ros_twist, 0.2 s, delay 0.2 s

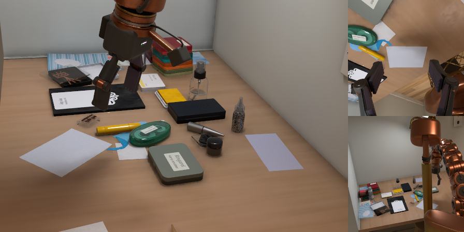R 404 389 900, -23 0 -97, 0 -100 0, 76. Camera 833 -217 1236, -41 79 -45, 87 49 5

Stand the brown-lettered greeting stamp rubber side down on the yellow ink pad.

twist: {linear: {x: -0.156, y: 0.138, z: -0.068}, angular: {x: -0.01, y: 0.58, z: 0.01}}
gripper: {position: 0.067}
